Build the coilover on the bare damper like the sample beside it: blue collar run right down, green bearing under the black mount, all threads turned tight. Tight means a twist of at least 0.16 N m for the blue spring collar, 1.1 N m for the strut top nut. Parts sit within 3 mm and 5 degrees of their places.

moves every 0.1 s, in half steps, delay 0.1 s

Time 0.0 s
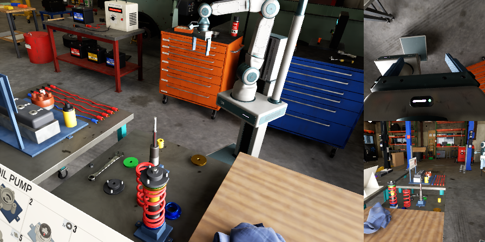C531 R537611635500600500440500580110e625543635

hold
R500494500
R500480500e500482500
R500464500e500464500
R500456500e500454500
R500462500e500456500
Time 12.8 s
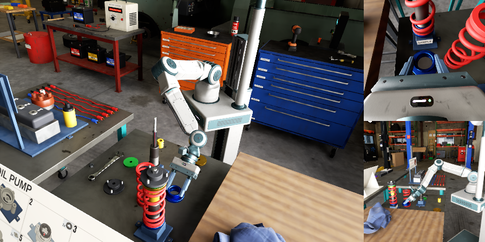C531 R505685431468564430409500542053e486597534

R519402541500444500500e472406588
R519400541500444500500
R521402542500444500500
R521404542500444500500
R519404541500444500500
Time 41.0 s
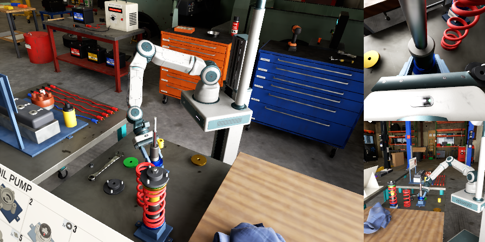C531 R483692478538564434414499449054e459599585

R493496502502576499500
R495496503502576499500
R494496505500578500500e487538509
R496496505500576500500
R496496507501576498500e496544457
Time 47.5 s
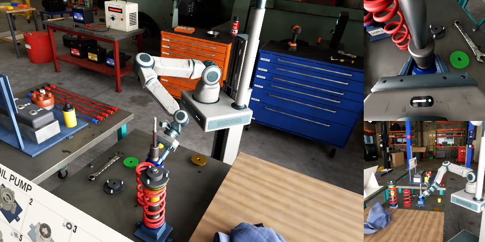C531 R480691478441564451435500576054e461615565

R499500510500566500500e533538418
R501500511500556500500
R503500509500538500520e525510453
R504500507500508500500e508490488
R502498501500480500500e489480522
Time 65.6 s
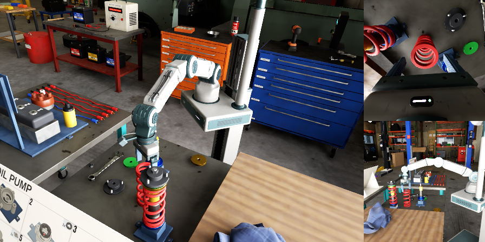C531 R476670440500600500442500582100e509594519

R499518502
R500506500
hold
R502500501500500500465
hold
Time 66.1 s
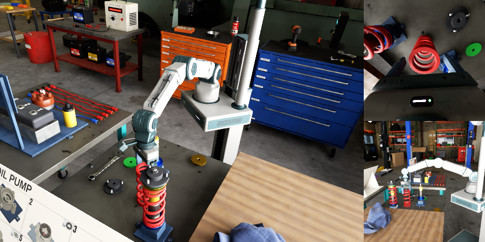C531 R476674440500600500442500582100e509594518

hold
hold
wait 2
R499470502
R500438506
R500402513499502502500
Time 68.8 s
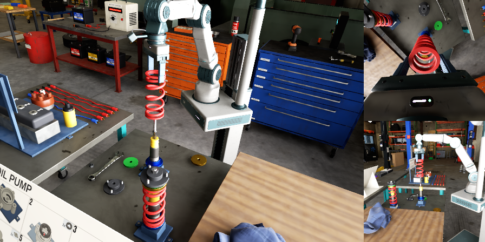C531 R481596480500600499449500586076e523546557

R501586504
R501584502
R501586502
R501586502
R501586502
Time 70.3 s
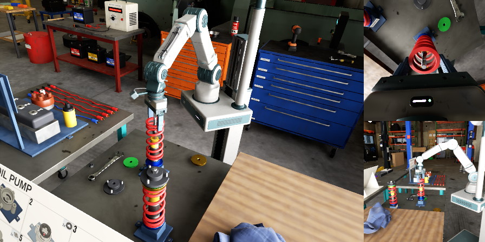C531 R482645480500600500450500587076e519551551

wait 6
R499498502
R500506500
R500514500
R500518500
R501520502
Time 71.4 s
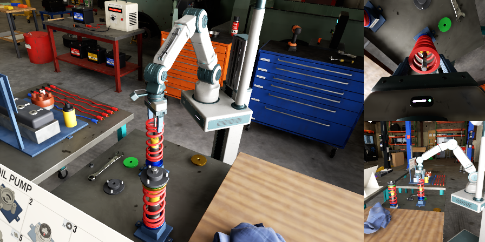C531 R481647480500600500450500587076e518552550

R501520502
R499518502
R499516502
R499508502
hold
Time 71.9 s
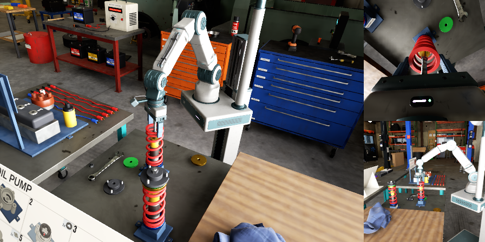C531 R481654480500600500450500587076e517553548

hold
R502498501500500500524
hold
R500494500
R499494502
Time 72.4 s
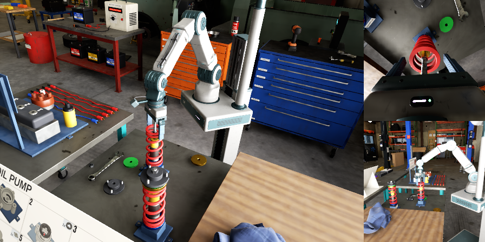C531 R481653480500600500450500587100e517553548

R505486504
R514478508
R529484513
R544500520500502500500
R563524527500504500500
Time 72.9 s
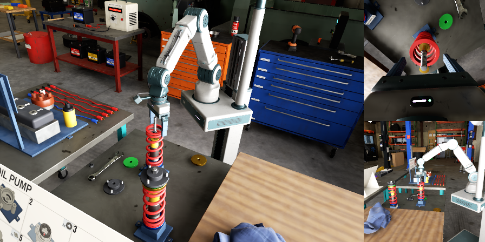C531 R487650482500600500450500587100e521550552

R577544536500506500496
R582554539
R585556538502504501500
R581560537500506500500
R579564536500506500500
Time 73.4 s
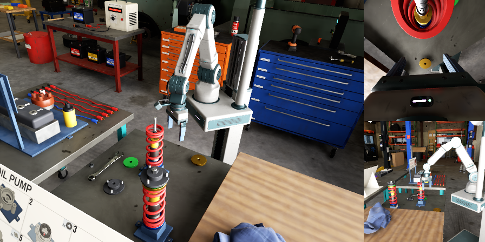C531 R510666492500600500455500589096e529546553

R575570535500506500500
R572574532
R566578530500504500500
R562580529500506500500
R558584528500506500500
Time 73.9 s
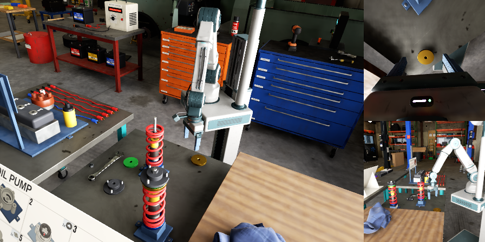C531 R526684500499600500459500591096e534550545

R555586525501506498500
R544576522
R533558516500502500500
R518532510
hold
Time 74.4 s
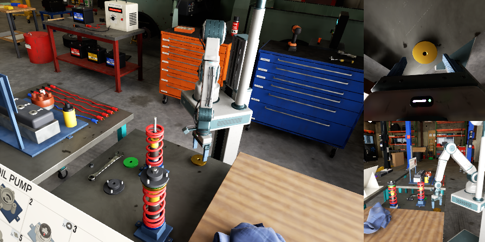C531 R537701504500600500461500592096e540559532

hold
hold
hold
R498520501
R495542503500502500500
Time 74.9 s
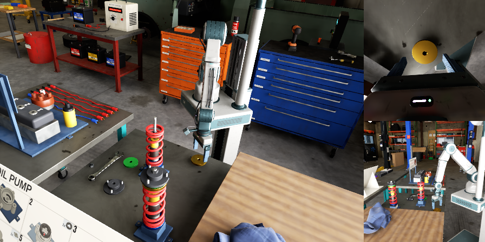C531 R537703504500600500461500592096e539561531

R496550501
R498542501
R499526502
hold
hold
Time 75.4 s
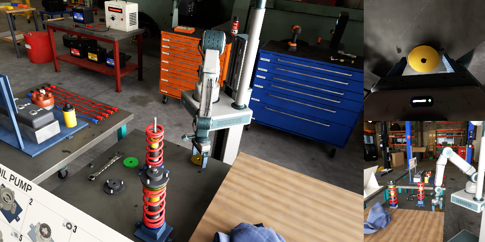C531 R536712505500600500462500593096e538568525

R500498500500500500478
hold
hold
hold
hold
R500500500500500500494
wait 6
R497476495
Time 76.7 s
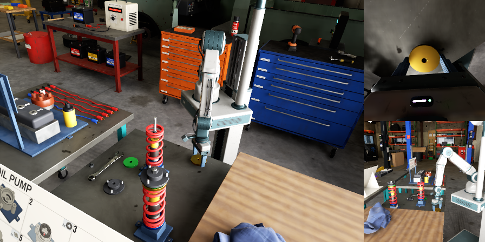C531 R536711505500600500462500593078e538568525

R490448491
R480420483
R470406476500502500500
R464402468500504500500
R462402468500504500500e479454563
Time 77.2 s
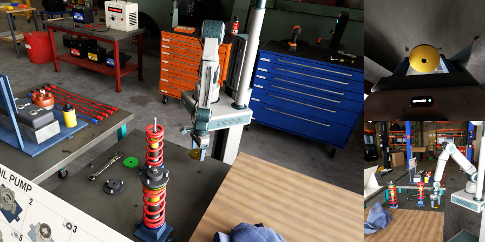C531 R530692499500600500463500593078e536555538

R462404468e483460557
R460404467500504500500
R462404468
R462404468500504500500
R462404468
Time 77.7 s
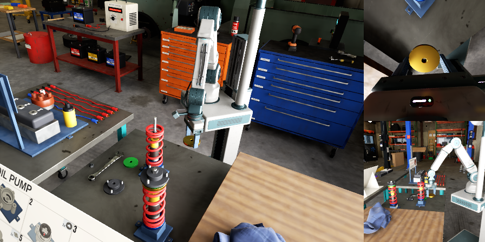C531 R521669492500600500466500594078e534546552

R460404467500502500500
R458406466500502500500
R455408468500504500500
R451408469500504500500
R446412471500504500500
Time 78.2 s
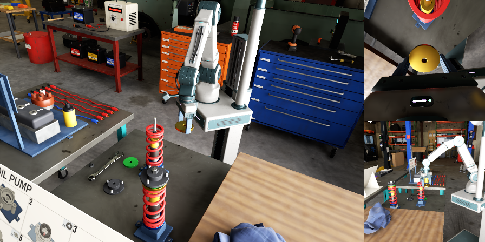C531 R510644484500600500469500595078e533543557

R435420474500506500500
R427430478
R420450488498504499500
R418472496498504499500
R425496507
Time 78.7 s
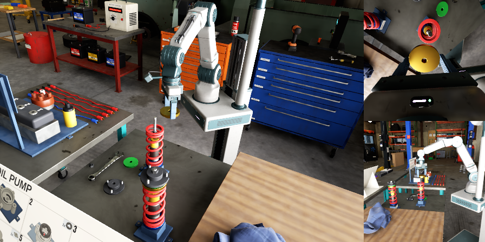C531 R489626479501600500473500596078e526546555

R439510509499502502500
R467510507
R489504503
R500500500500500500500
hold
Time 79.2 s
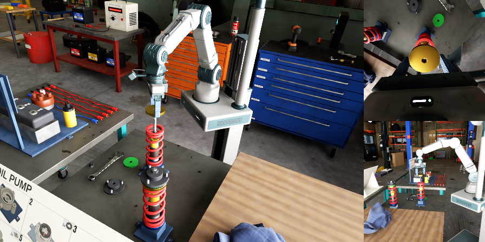C531 R481628480500600500474500597078e523547554

hold
R500498500
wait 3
R502504501
R502510501
R502518501
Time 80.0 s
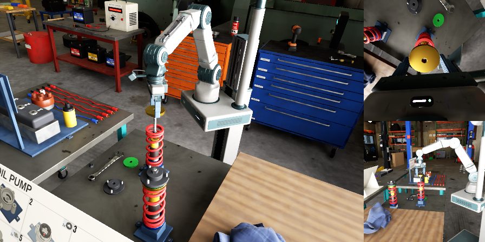C531 R481629480500600500474500597078e523548554

R501524502
R499528502
R499528502
R500532500
R502534501
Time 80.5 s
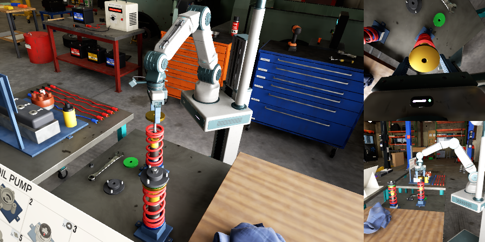C531 R481636480500600500474500597078e522549552

R501534502
R501532502
R501534502
R501534502
R501530502
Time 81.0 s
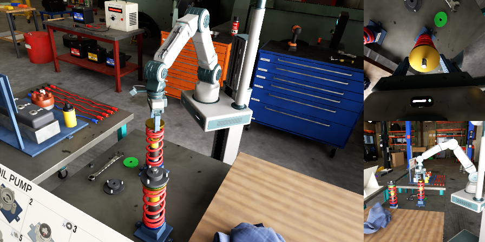C531 R481646480500600500474500597078e520551550

R499524502
R499514502
hold
hold
R500500500500500500518
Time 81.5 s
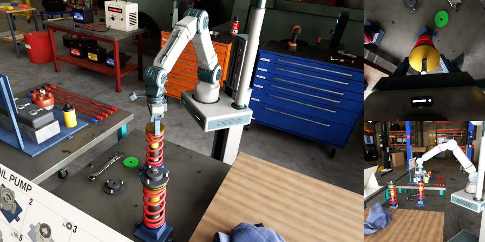C531 R481649480500600500474500597078e520552549

R500498500
R500496500
R500490500
R495474503
R487460502
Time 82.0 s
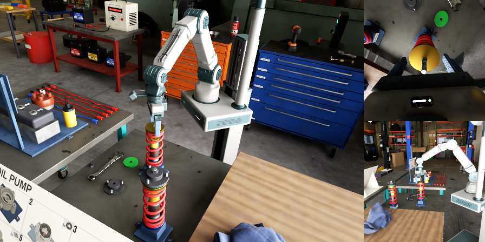C531 R481647480500600500474500597096e520551550

R471462506
R452476508
R428500512
R410522515500500500492
R407544518
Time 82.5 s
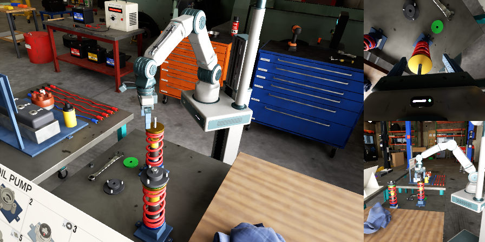C531 R466643483500600500474500597090e514554550

R415558520
R432578523
R451594525
R469604526
R482608524499498502500
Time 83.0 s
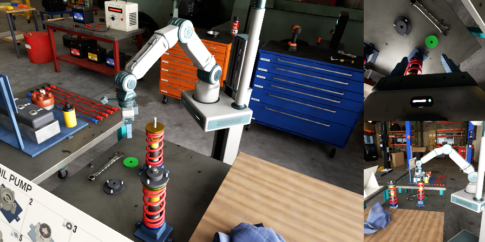C531 R450664489500600500474500596088e501564546

R492610525
R501610525
R507610525
R510608522
R511596520
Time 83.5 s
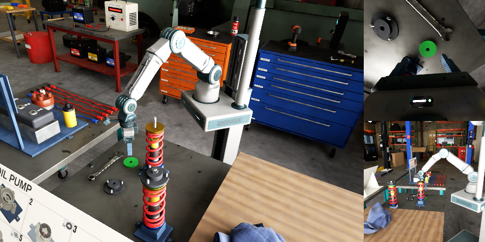C531 R450694495500600500473500596088e494575541

R509578517
R505544510
hold
hold
R500498500
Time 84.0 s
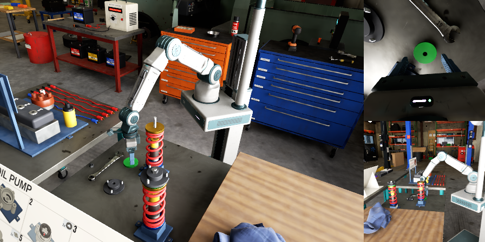C531 R452704497500600500473500596088e492580539

hold
hold
R498516501
R497532503
R497540503
R499534502
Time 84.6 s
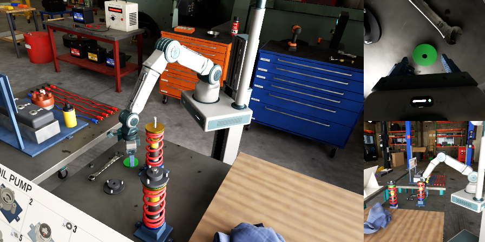C531 R451710497500600500473500596088e490583538

R499524502
R500512500500498500500
R500504500
hold
hold
R500500500500500500478
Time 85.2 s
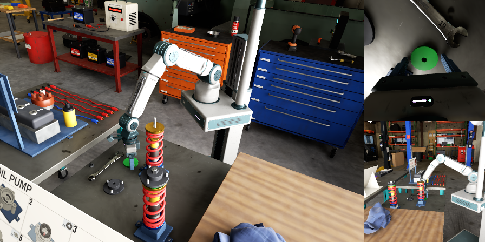C531 R451713497500600500472500596088e489586537

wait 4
R500500500500500500494
hold
hold
R502472501
R502442499
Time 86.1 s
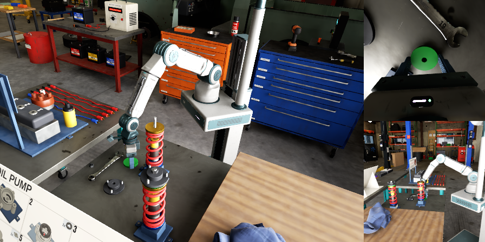C531 R451713497500600500472500596070e490585538

R505412497500498500500
R507400496500494500500
R508390494500492500500
R510388495501494498500
R510390495501494498500
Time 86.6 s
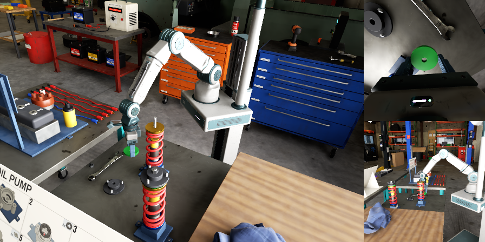C531 R453688496500600500468500595070e497568545

R508390494500492500500
R508390494500492500500
R510390495500494500500
R512392493500494500500
R516392490500492500500
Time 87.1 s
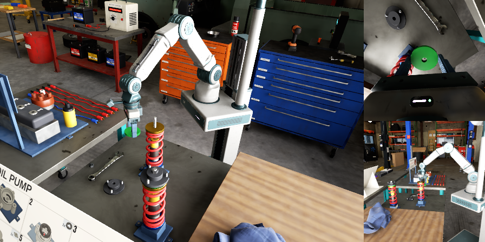C531 R455659495500600500463500593070e506556553

R523394486502490499500
R531396480502490501500
R544408473500490500500
R557422469500490500500
R570448461501492498500
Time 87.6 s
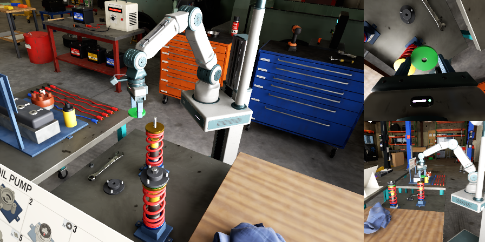C531 R464633490500600500455500589070e515549557

R576474454500492500500
R571498459500494500500
R558510467500496500500
R533510481
R512504493
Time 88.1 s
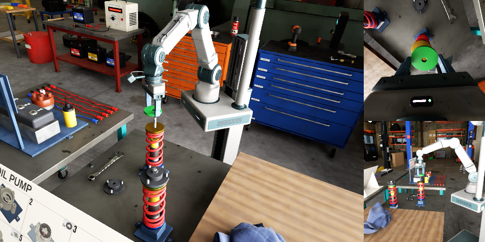C531 R481630480500600500450499587070e521548554

hold
hold
hold
R498500501500498500500
hold
R500498500
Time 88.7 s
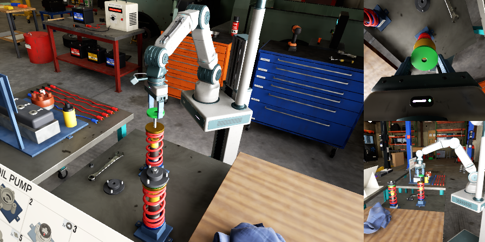C531 R481630480500600500449500586070e521548555

hold
hold
R500506500
R498512499
R498520499
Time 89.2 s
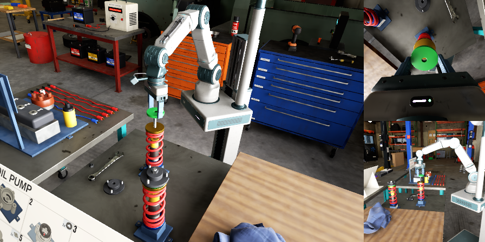C531 R481630480500600500449500586070e521548554

R499524502
R499528502
R499528502
R500528500
R500528500
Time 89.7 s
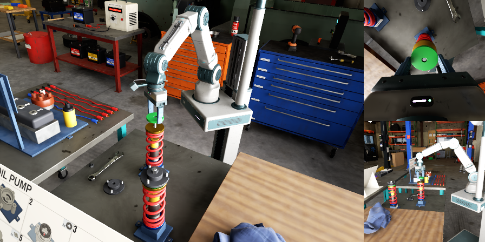C531 R481637480500600500449500586070e520549553

R500528500
R500528500
R502528501
R502526501
R499516502
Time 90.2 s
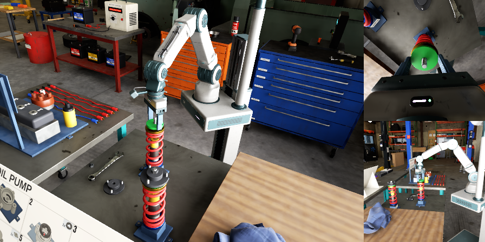C531 R481645480500600500449500586070e518551551

hold
hold
R500502500500500500517
hold
R500498500
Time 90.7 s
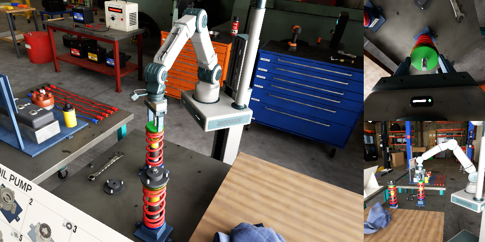C531 R481646480500600500449500586087e518551551

R500490500
R494474498
R489464495
R478470489499496502500
R466488481498490501500
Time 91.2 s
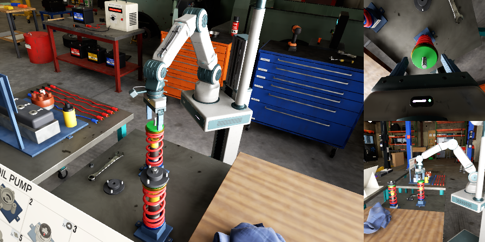C531 R480641479500600500449500586087e518551551

R445518473497484503500
R429544464494480505519
R420560459494478507500
R418566459494476507500
R422570460494476507500
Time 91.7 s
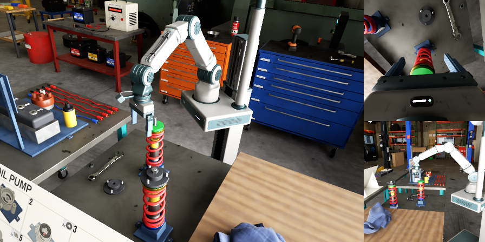C531 R463649471496600496436501576106e507563543

R426576461494476507500
R433584465494476507500
R440592469494474507500
R451598475492474506500
R463602478490474505500
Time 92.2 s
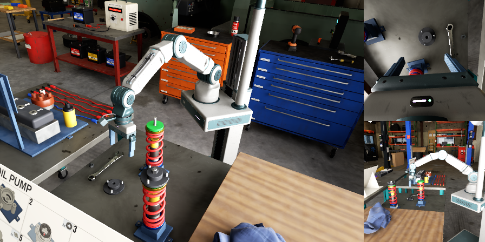C531 R445673461493599489418500558106e494583535

R474606484490474505500
R481606488492474506500
R490594491493478504500
R495574494495484503500
R498540499497492503500
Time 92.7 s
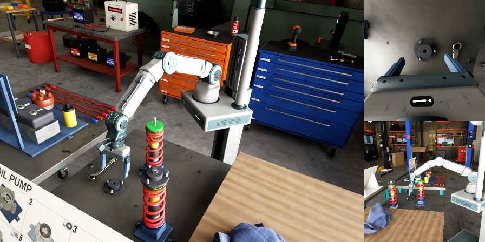C531 R440697458492598482409500541106e486598533

R500514500
hold
hold
hold
R499514498
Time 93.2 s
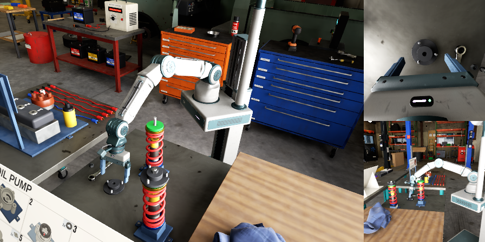C531 R440700458492598481408500539106e486599533

R497530497
R497542495
R496542493
R498538493
R497534495
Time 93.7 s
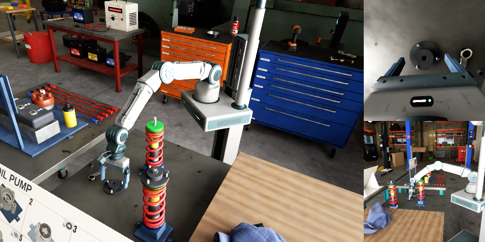C531 R439710456492598481408500539106e485608530

R497522497
R498512499
hold
hold
R500500500498500499478
hold
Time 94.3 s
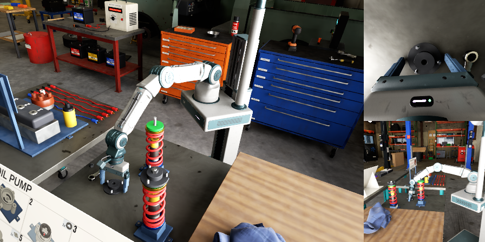C531 R439713456492598481408500539106e485611530

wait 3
R500500500500500500495
hold
hold
R501472502
R504440507500502500500
R508404515500508500500
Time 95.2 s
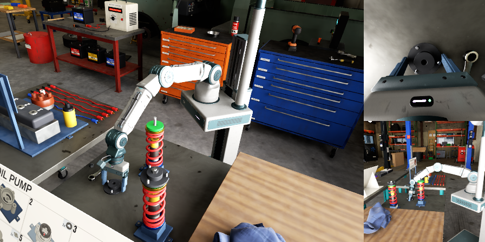C531 R439710456492598481408500539088e486606531

R516388524500512500500
R517382526500514500500
R519384529500514500500
R519386529501514498500
R519386529501514498500
